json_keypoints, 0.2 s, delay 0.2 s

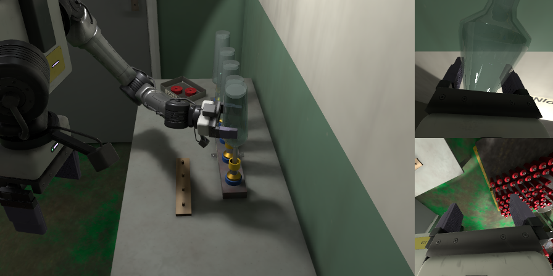R 363 -478 540, 0 0 -100, 0 -100 0, 94. L 576 106 304, 100 -4 -1, 4 95 32, 73. Base. Camera 627 -823 915, -11 80 -59, 99 15 2
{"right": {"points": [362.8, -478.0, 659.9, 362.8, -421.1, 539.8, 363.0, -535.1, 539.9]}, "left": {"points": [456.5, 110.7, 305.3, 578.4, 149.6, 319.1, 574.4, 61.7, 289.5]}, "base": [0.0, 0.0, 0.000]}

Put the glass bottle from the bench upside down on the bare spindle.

{"right": {"points": [363.1, -477.5, 660.1, 363.1, -420.6, 540.0, 363.2, -534.6, 540.1]}, "left": {"points": [463.0, 154.7, 302.0, 581.4, 200.7, 302.3, 584.5, 117.6, 302.0]}}
